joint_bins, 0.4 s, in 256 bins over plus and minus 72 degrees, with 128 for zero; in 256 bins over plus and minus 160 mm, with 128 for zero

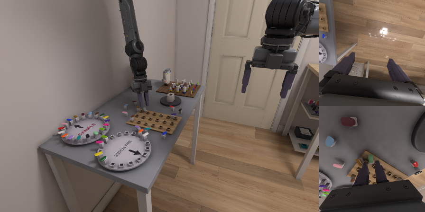R joints -41 61 -38 93 -1 -11 22, 54 -397 51, 17 18 -97, -73 68 0, 22. L joints -3 32 -66 130 45 -103 25, 202 100 265, 0 0 -100, 0 100 0, 94. Torso joints 742. Base. Camera 772 13 477, -81 -36 -47, -40 92 -2

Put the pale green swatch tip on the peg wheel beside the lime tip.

131 124 127 122 128 130 127 60 128 128 128 128 128 128 128 255 128 128 128 128
